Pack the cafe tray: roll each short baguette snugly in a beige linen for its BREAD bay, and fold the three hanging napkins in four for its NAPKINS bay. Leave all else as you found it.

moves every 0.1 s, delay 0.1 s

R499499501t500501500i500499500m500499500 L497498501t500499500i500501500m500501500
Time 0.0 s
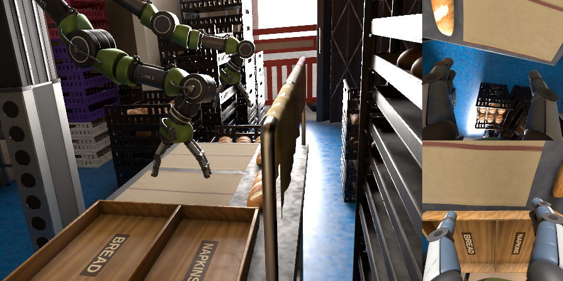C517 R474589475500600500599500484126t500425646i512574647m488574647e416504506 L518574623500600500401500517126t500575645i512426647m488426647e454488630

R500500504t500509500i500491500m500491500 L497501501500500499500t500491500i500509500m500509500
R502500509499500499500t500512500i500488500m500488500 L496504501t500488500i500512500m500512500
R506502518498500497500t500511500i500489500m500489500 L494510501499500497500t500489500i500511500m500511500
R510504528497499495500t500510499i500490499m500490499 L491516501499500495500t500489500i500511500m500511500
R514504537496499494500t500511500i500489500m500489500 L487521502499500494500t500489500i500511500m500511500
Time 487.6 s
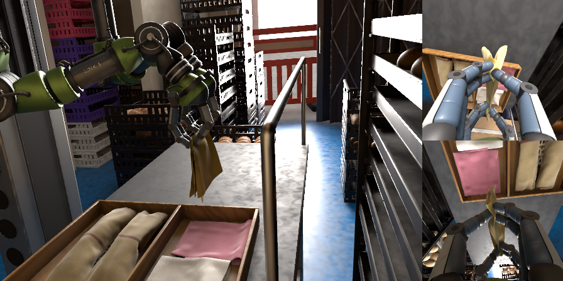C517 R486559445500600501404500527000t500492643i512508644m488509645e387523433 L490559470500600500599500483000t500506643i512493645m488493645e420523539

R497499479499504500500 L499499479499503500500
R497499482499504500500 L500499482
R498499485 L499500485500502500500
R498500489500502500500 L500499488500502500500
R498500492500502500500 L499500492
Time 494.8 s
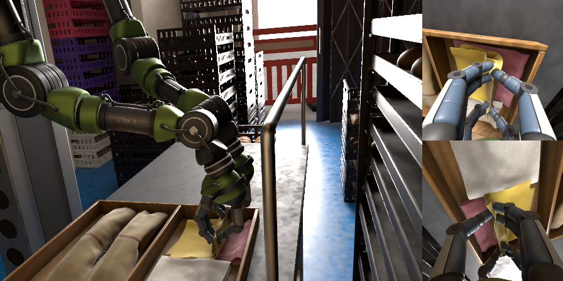C517 R496603414480598505410479537000t500493643i512508644m488509645e409521430 L502603439480598505595521476000t500506643i512493645m488493645e448511504

R506503498 L506503499
R506503498 L507503499
R506503498 L506503499
R506502498 L506502499
R504501499 L504502500
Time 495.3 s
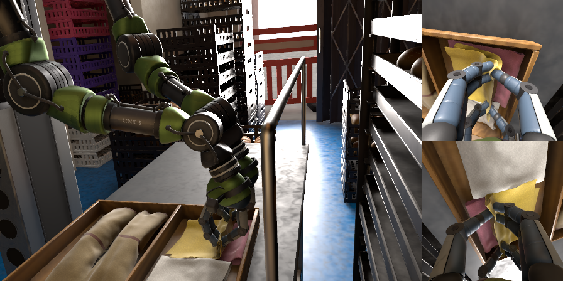C517 R499604413480598505410479537000t500493643i512508644m488509645e412520430 L505604438480598505595521475000t500506643i512493645m488493645e450509501

hold
hold
hold
R501499500499500498500 L501498501499500498500i500506498m500506498
R502498500499500496500t500502499i500499500m500498499 L502498500499500495500t500499499i500501499m500501499
R503498499498500494500t500492502i500507502m500506501 L503497500498500494500t500508502i500493501m500493501
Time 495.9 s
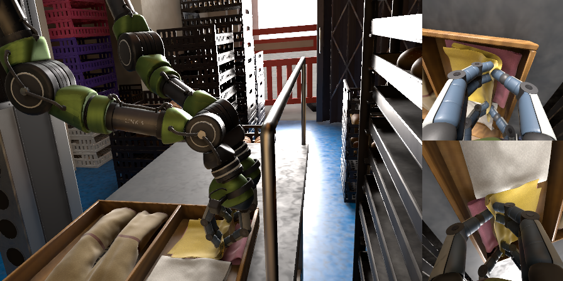C517 R500605413480598505409480537000t500493643i512508644m488509645e413520430 L506605438480598505595521475000t500506643i512493645m488493645e452508500

R503497499498500493500t500486503i500512502m500511502 L503497500498500493500t500515503i500487502m500487502
R502497500498500493500t500486503i500512502m500512502 L503496500498500494500t500515503i500486502m500486502
R503495500498500493500t500491501m500508501 L503496500498500494500t500510501i500491501m500491501
R503495500499500494500 L503495499498500494500t500504500
R503495500499500494500t500499500 L502495500498500494500
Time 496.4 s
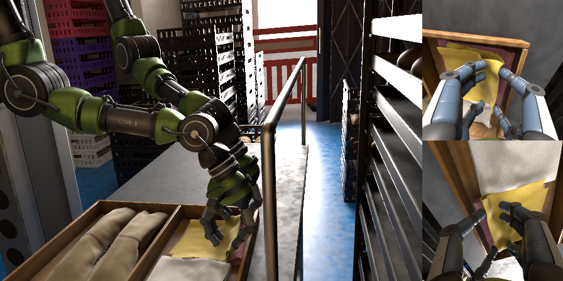C517 R501604412489599503408489538024t500479646i512520647m488520647e409520430 L508604438489599503596511475024t500521646i512480647m488480647e449511503

R502494500499500495500 L502493500499500494500
R501492500498500495500 L501491500499500495500
R500489501 L500489501499500496500
R498486501499500497500 L498486501
R498482502 L497483502499500498500
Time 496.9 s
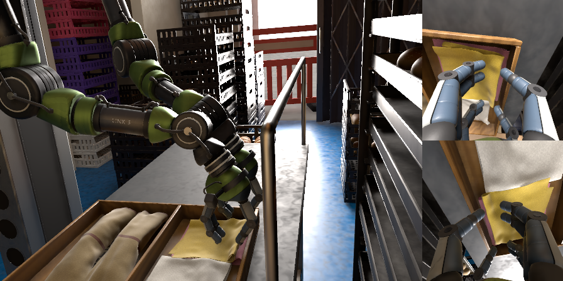C517 R503601412497600501407497538026t500478646i512521647m488521647e406521431 L509601437497600501597503475026t500522645i512479647m488479647e445513506

R496479502 L496480502
R494476502500500499500 L493476503500500499500
R491473503499500499500 L492473503500500499500
R490473504 L489473504500500499500
R489475504 L490474504
